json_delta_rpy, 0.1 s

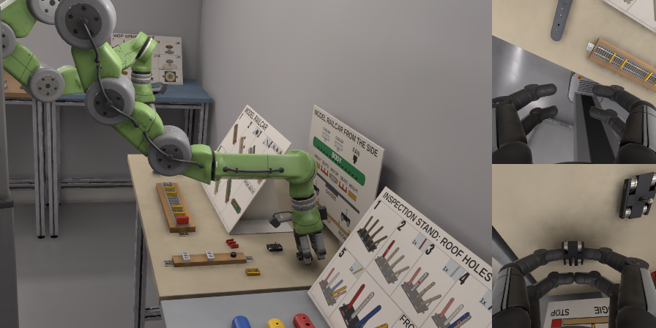R 595 -397 15, 24 -10 -97, 38 92 0, 22, tips 18 -20 130, 18 18 130, -18 7 125, -18 -7 125. L 361 227 188, 0 0 -100, 15 -99 0, 47, tips 18 32 131, 18 -31 130, -18 -31 130, -18 31 130. Base. Camera -228 -1344 681, 51 80 -33, 86 -50 9

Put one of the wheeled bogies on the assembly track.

{"right": {"position": {"x": -9.2, "y": 6.5, "z": 13.1}, "rotation": {"roll": 0.0, "pitch": 0.0, "yaw": -2.7}, "grip": 0.06, "thumb": {"thumb_x": 0.0, "thumb_y": -1.6, "thumb_z": 0.9}, "index": {"index_x": 0.0, "index_y": 2.1, "index_z": 1.1}, "middle": {"middle_x": 0.0, "middle_y": 2.8, "middle_z": 0.8}, "ring": {"ring_x": 0.0, "ring_y": -2.8, "ring_z": 0.8}}, "left": {"grip": 0.38}}
